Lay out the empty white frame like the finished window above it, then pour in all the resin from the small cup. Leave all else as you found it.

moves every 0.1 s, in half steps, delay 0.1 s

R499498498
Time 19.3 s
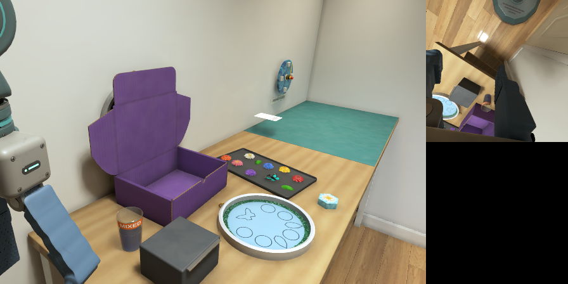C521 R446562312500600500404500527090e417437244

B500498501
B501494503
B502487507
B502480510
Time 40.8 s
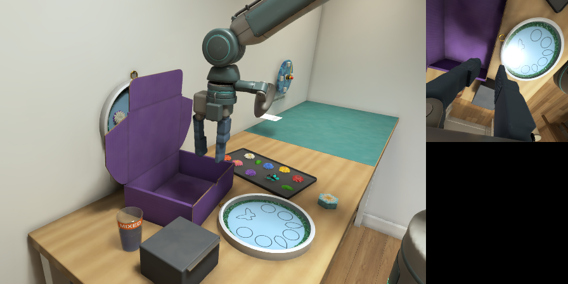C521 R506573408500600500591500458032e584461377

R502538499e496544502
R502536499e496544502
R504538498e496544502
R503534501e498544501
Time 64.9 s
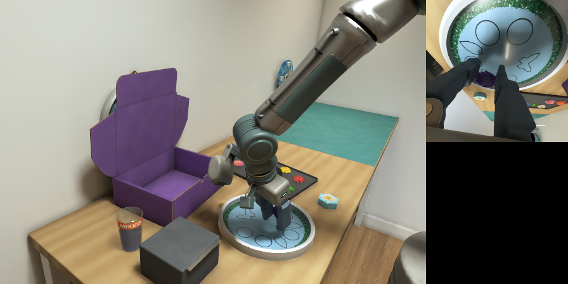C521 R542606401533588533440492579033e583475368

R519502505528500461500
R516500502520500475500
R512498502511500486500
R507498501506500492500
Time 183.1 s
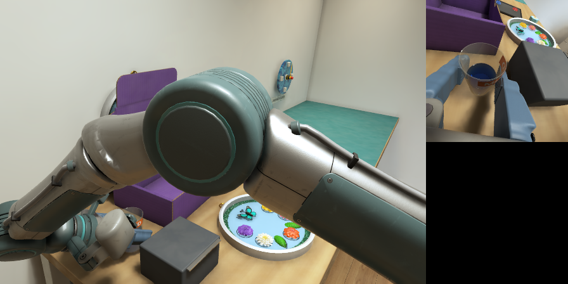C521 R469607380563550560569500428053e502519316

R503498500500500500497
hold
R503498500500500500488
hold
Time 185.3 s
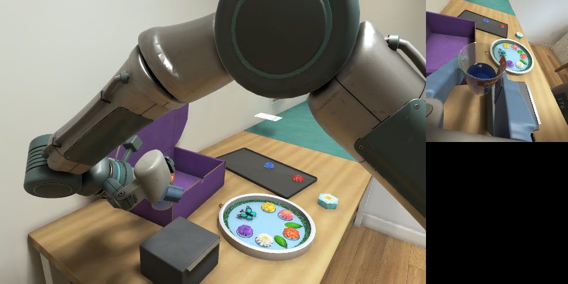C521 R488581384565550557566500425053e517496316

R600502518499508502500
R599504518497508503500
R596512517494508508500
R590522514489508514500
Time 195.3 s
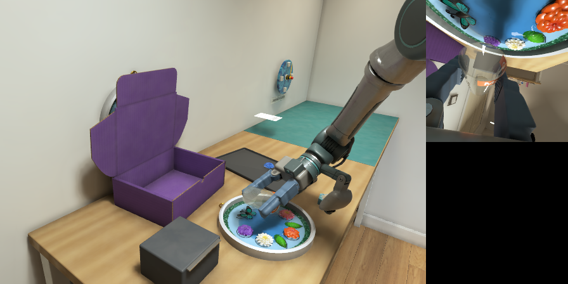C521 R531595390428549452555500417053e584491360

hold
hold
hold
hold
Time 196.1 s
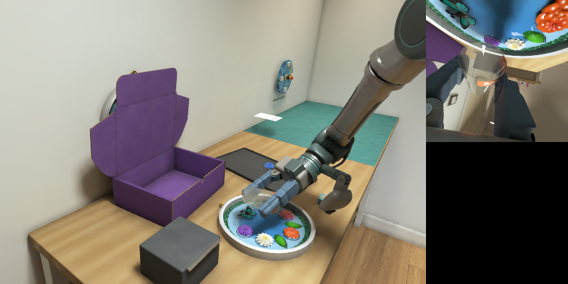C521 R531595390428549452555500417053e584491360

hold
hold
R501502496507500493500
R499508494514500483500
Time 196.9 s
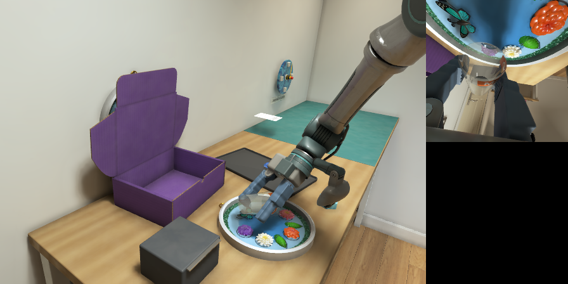C521 R530600389445575463555500417053e580484351

R501514498538500442500
R503506499539500442500
R502494501539500442500
R497480501538498443500
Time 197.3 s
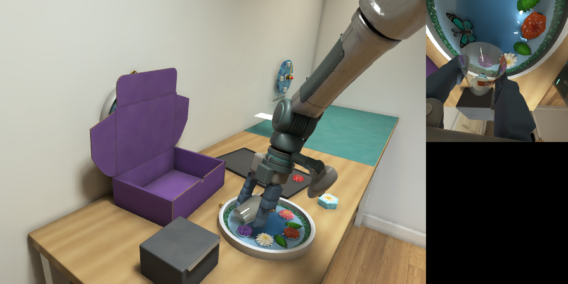C521 R530603389482597487555499417053e570475336

R484458499538498443500
R467438499539498442500
R443428495540498445500
R421430492538496448500
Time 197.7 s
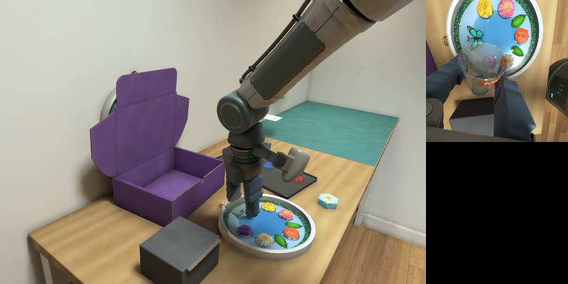C521 R525594389523596515556500417053e560472324

R403442486533492455500
R391456480526490462500
R387462478524490468500
R385464481524490469500
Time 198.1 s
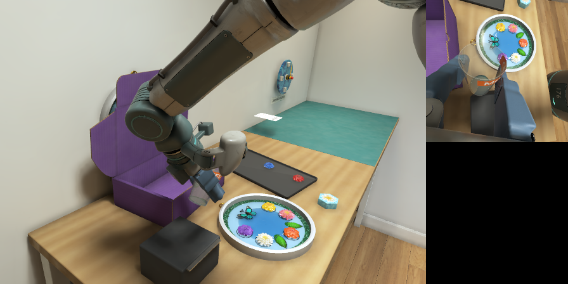C521 R504582386547579538561501421053e542477319

R386464478524490468500
R388466479524490469500
R401476480520492472500
R419490485517492477500
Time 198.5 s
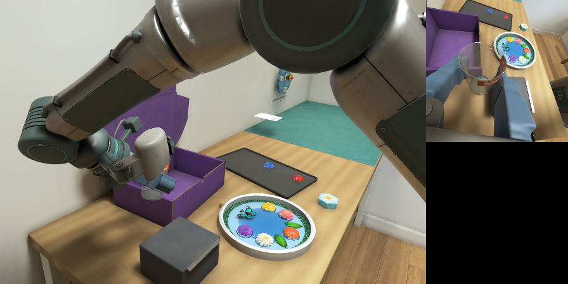C521 R479575382559560554567502426053e522491315

R450520491511494486500
R482546496504498493500
R500560500
R504562501
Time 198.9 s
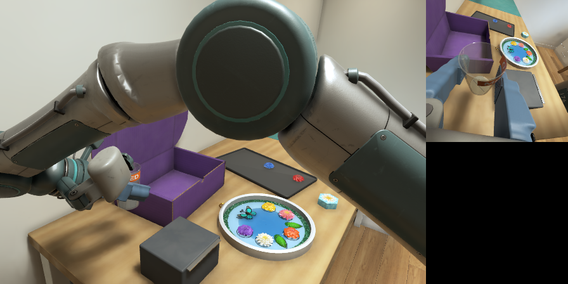C521 R469580380562550560569500428053e510504313

R504564498
R503562500
R503562500
R504560501
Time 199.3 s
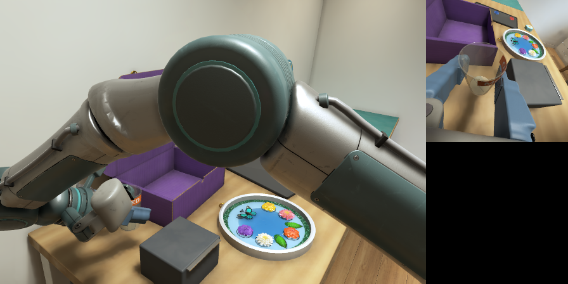C521 R469594380562550560569500428053e506511315

R506552500
R503540500
R503528500
R503518500
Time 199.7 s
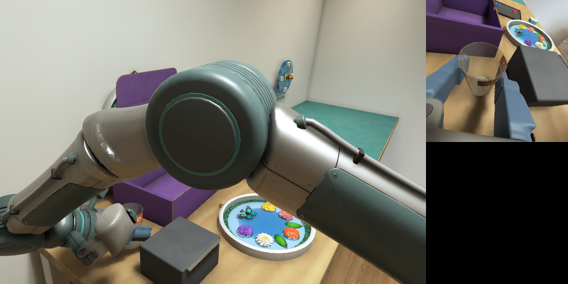C521 R469605380562550560569500428053e503517316

hold
R503500500
hold
hold
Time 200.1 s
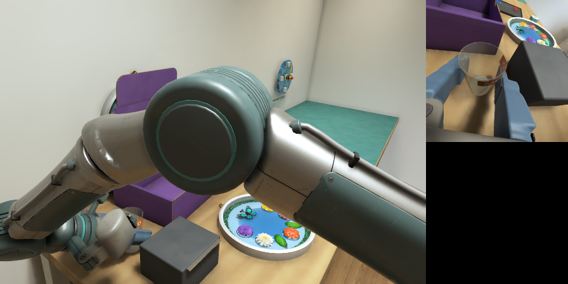C521 R469607380562551560569500428053e502519316

hold
hold
R504498501
hold
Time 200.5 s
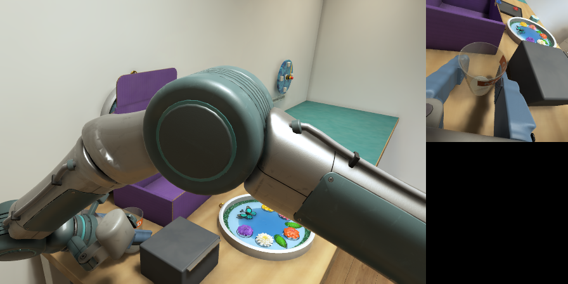C521 R469607380562551560569500428053e502519316

hold
R503496500
hold
R503496500500500500527
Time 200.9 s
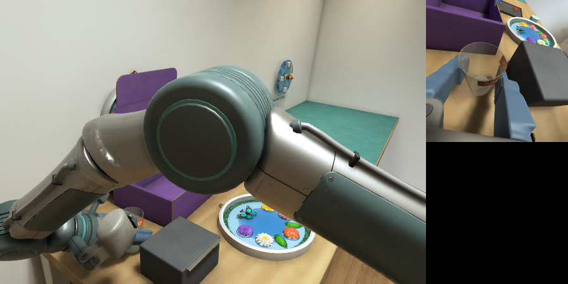C521 R469607380562551560569500428053e502519316

hold
hold
hold
hold
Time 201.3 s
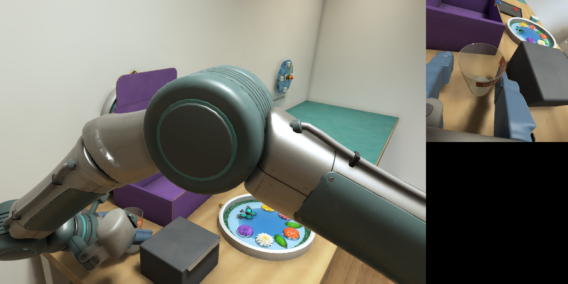C521 R469607380562550560569500428080e502519316

hold
hold
hold
R498492490
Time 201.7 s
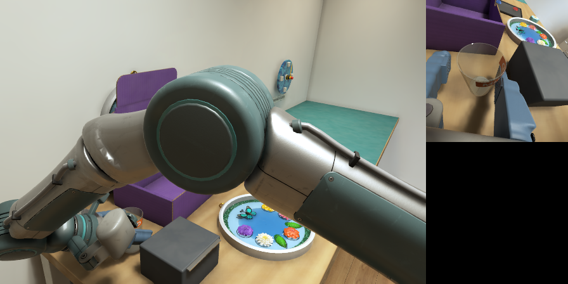C521 R469607380562550560569500428080e502519316

R489484479
R472468463
R457454455
R452430455
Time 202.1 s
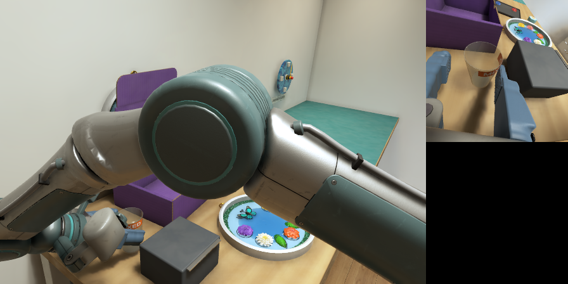C521 R465602374562551560569500428080e502518314

R456410462
R471406476
R484416485
R494440495
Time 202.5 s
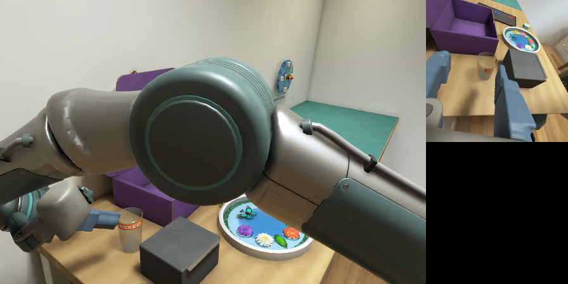C521 R456585367562551560569500428080e501516308

R497462497
R500482500
R500490500
hold
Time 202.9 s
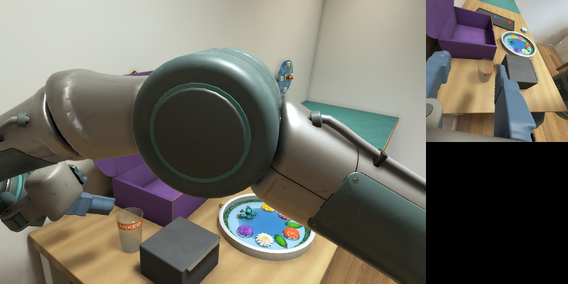C521 R455578367562551559569500428080e502514307

hold
hold
hold
hold
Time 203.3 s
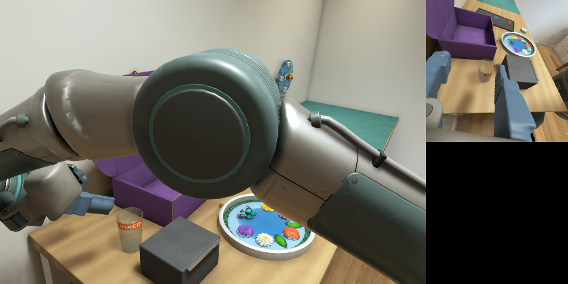C521 R455578367562551560569500428080e502514307

hold
hold
hold
hold
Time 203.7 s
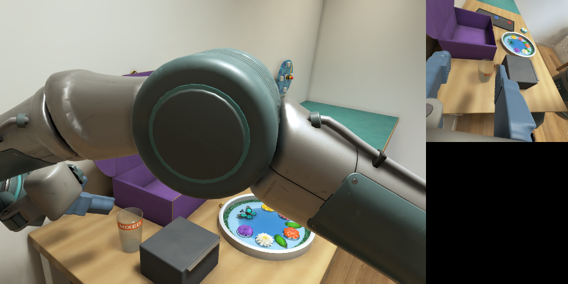C521 R455578367562551560569500428080e502514307

hold
hold
hold
hold
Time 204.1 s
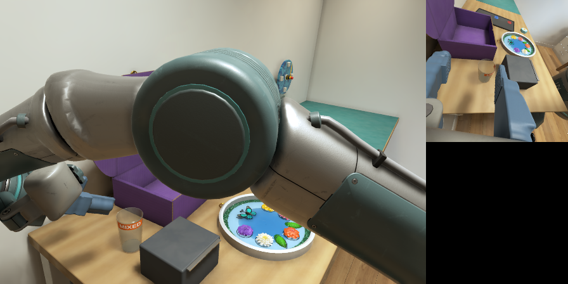C521 R455578367562551560569500428080e502514307

hold
hold
hold
hold
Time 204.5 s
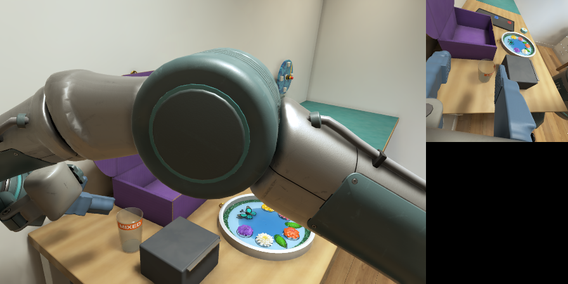C521 R455578367562551560569500428080e502514307

done
